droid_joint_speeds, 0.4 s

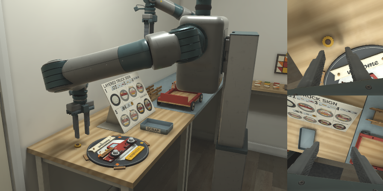R joints 117 74 -88 120 -69 110 -131, 435 -427 478, 0 0 -100, 0 -100 0, 75. L joints 75 28 -102 97 74 -73 52, 576 120 70, -1 0 -100, -34 -94 0, 48. Torso joints 829. Base. Camera -116 1121 636, 33 -90 -29, -93 -36 2

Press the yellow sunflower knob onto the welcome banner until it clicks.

[0.00, 0.00, 0.00, 0.00, 0.00, 0.00, 0.00, 0.42, -0.01, -0.01, -0.01, -0.10, 0.02, 0.03, -0.08, 0.63, 0.000, 0.000, 0.000, 0.000]
